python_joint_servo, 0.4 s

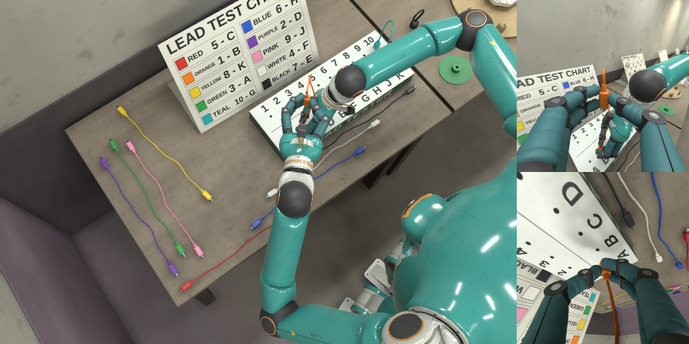R joints 86 56 -72 104 74 -63 -60, 530 -87 106, 28 27 -92, -65 76 3, 2, tips 0 -10 144, 12 6 144, -12 13 147. L joints 53 28 -18 122 52 -55 94, 508 -37 335, 52 -84 -14, -85 -52 0, 8, tips 0 14 144, 12 -12 146, -12 -11 147. Torso joints 456. Base. Camera 267 413 1351, 21 -24 -95, -77 -63 0
right.servo_j([1.499, 0.974, -1.255, 1.822, 1.300, -1.102, -1.049])
right.gripper.move(0.002)
right.move_thumb(0.000, -0.010, 0.144)
right.move_index(0.012, 0.006, 0.144)
right.move_middle(-0.012, 0.013, 0.147)
left.servo_j([0.921, 0.496, -0.311, 2.138, 0.908, -0.958, 1.645])
left.gripper.move(0.008)
left.move_thumb(0.000, 0.014, 0.144)
left.move_index(0.012, -0.012, 0.146)
left.move_middle(-0.012, -0.011, 0.147)
torso.move(0.456)
base.move(0.000, 0.000, 0.000)

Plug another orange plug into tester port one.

right.servo_j([1.542, 0.830, -1.235, 1.451, 1.491, -1.126, -1.499])
right.gripper.move(0.000)
right.move_thumb(0.000, 0.002, 0.139)
right.move_index(0.012, 0.003, 0.142)
right.move_middle(-0.012, -0.004, 0.140)
left.servo_j([0.915, 0.506, -0.323, 1.947, 0.989, -0.829, 1.481])
left.gripper.move(0.000)
left.move_thumb(0.000, 0.000, 0.138)
left.move_index(0.012, -0.001, 0.142)
left.move_middle(-0.012, 0.001, 0.142)
